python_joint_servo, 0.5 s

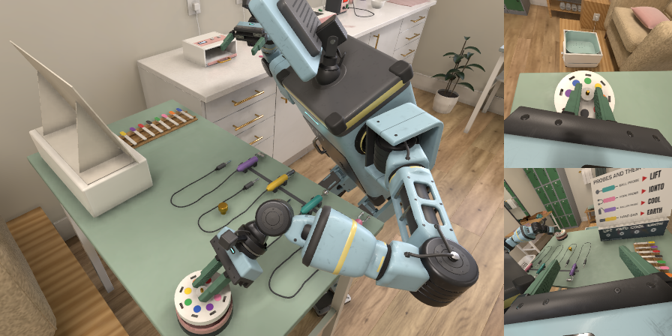R joints 7 69 93 144 -56 68 14, 303 -303 299, 73 62 -29, 64 -77 -5, 110. L joints 110 68 -71 114 -134 67 58, 628 377 81, 78 10 -62, 13 -99 1, 23. Torso joints 307. Base. Camera 667 742 685, -28 -72 -63, -93 37 0
right.servo_j([0.121, 1.203, 1.620, 2.508, -0.976, 1.195, 0.248])
right.gripper.move(0.110)
left.servo_j([1.926, 1.190, -1.237, 1.989, -2.340, 1.165, 1.017])
left.gripper.move(0.023)
torso.move(0.307)
base.move(0.000, 0.000, 0.000)

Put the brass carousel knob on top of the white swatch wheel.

left.servo_j([1.933, 1.191, -1.231, 1.997, -2.335, 1.185, 1.023])
left.gripper.move(0.041)
